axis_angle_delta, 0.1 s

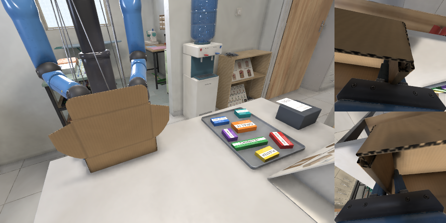R 475 -106 816, 51 -8 -86, 2 100 -8, 23. L 472 131 802, 48 0 -88, 2 100 1, 13. Base. Camera 990 6 1234, -80 32 -51, 40 91 -5

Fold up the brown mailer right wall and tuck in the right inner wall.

right position: 0.1 -0.2 -0.5; rotation: 0.96 0.07 -0.27 1.9; gripper: 1.3
left position: 0.1 -0.1 -0.7; rotation: 0.16 -0.98 -0.08 1.4; gripper: 0.5
base: 0.0 0.0 0.0
